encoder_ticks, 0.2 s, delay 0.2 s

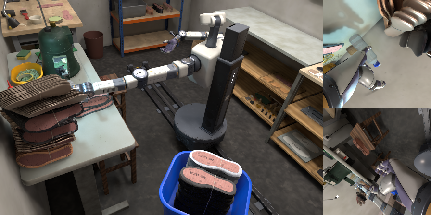R joints 72 52 -78 105 -42 40 -72, 518 -25 742, -3 95 31, 11 31 -94, 47, tips 15 16 124, 21 78 125, 4 78 125, -13 78 122, -28 80 110. L joints 87 76 -81 9 -80 -13 -18, 339 1049 924, 23 61 76, -24 -72 65, 96, tips 14 -7 124, 27 -143 96, 5 -155 100, -13 -55 121, -27 -57 109. Torso joints 345. Base. Camera -762 1407 1706, 50 -57 -65, -72 -69 6
2862,2642,1166,3244,1567,2504,1229,47,15,16,124,21,78,125,4,78,125,-13,78,122,-28,80,110,3040,2909,1128,2154,1142,1903,1839,96,14,-7,124,27,-143,96,5,-155,100,-13,-55,121,-27,-57,109,345,0,0,2048

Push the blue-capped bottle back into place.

2862,2641,1166,3244,1567,2504,1229,47,15,16,124,21,77,125,4,78,125,-13,78,122,-28,79,110,3031,2912,1153,2170,1184,1902,1779,96,15,-7,124,27,-144,96,5,-157,98,-13,-55,121,-27,-57,109,345,0,0,2048
